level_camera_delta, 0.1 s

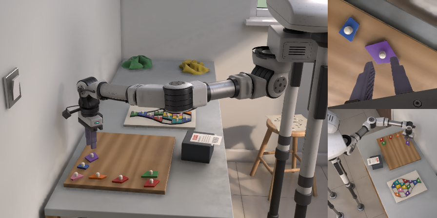R -258 773 1529, 0 100 0, -56 0 83, 26. Base. Camera 851, 1 38 92, 100 -2 0

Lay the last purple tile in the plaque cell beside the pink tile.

R501514500 B500500500
